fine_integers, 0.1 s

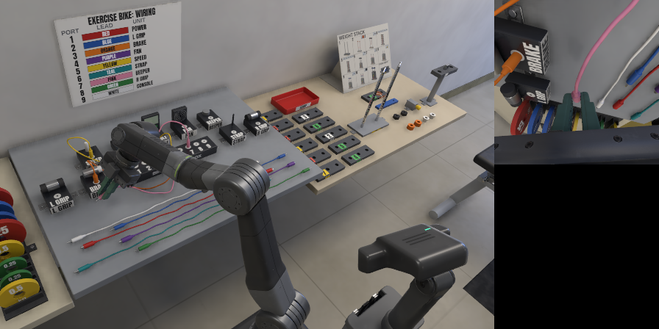R 613 263 76, 8 57 -82, -94 -22 -24, 11. Base. Camera -215 483 974, 54 -50 -68, -60 -79 12
61305,26349,7628,-20784,15301,3854,1075,0,0,0

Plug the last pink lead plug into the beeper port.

63151,24780,9925,-22685,13914,2082,38,-7,0,2
